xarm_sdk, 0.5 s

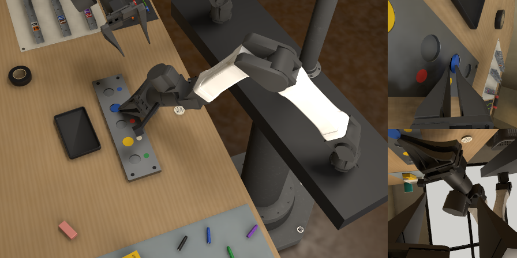R 385 -229 156, -4 88 -47, -98 6 20, 75. L 475 -146 25, 47 -69 -55, 32 -45 83, 9. Camera 771 685 1231, -30 -47 -83, -86 50 3
right.set_servo_cartesian([385.2, -228.8, 156.3, 157.6, 59.1, -113.0])
right.set_gripper_position(850)
left.set_servo_cartesian([474.7, -146.0, 24.9, 123.6, 0.3, 34.5])
left.set_gripper_position(102)

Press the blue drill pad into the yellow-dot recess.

right.set_servo_cartesian([385.3, -228.7, 156.2, 157.7, 59.1, -112.9])
left.set_servo_cartesian([479.1, -151.2, 29.9, 123.4, 0.4, 34.6])
